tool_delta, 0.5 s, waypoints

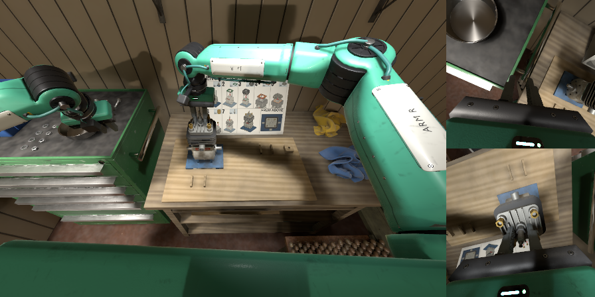R -83 396 464, 0 100 0, -100 0 9, 26. L -378 376 396, -12 91 39, 96 0 29, 23. Base. Head 2 50. Camera 641, 0 77 64, 100 0 0

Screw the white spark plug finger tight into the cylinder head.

R500501500500500464500 L500500500
